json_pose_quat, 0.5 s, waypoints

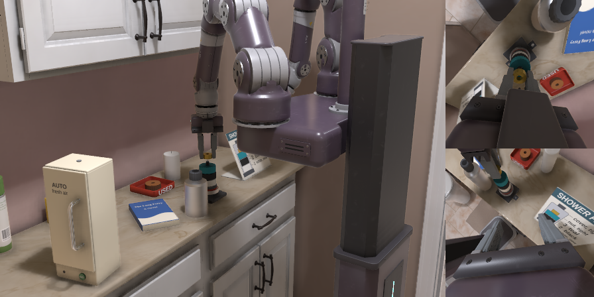R 345 -228 207, 34 46 -82, 80 -60 0, 75. L 414 -43 143, -1 1 -100, 72 70 0, 27. Base. Camera -566 1116 614, 60 -75 -29, -79 -62 -1
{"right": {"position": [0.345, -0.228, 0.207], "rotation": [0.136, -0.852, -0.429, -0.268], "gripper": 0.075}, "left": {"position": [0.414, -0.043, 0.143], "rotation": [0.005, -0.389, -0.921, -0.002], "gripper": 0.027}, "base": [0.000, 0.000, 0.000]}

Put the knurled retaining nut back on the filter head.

{"right": {"position": [0.345, -0.228, 0.208], "rotation": [0.137, -0.852, -0.430, -0.267]}, "left": {"position": [0.413, -0.043, 0.140], "rotation": [0.004, -0.386, -0.922, -0.001], "gripper": 0.022}}
